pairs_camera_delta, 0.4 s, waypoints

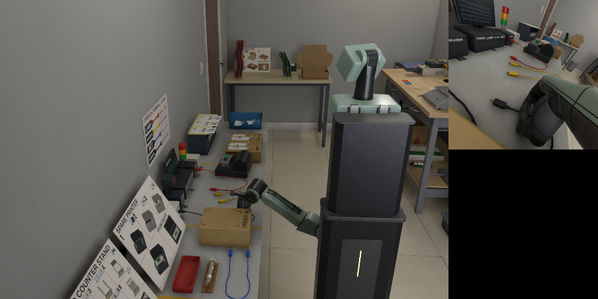R 69 317 1903, -25 88 40, 2 -40 91, 0, tips 22 46 129, 25 62 131, 8 55 75, -14 52 67. Base. Camera 1059, -3 -91 -40

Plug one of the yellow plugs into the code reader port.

position x=+0 y=+0 z=+0 rotation rx=-0.2 ry=+0.1 rz=+0.0 thumb thumb_x=+1 thumb_y=+11 thumb_z=-6 index index_x=+2 index_y=-11 index_z=-7 middle middle_x=+0 middle_y=+0 middle_z=-1 ring ring_x=+0 ring_y=+0 ring_z=-1
